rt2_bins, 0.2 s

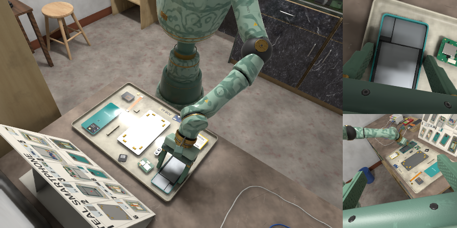R 406 -69 435, 4 95 -30, 99 -7 -10, 110. L 448 605 23, 47 22 -86, 42 -91 -1, 79. Camera 662 890 748, -36 -53 -77, -86 50 6

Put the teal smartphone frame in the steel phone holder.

0 128 128 128 128 128 128 0 128 128 128 128 128 128 159
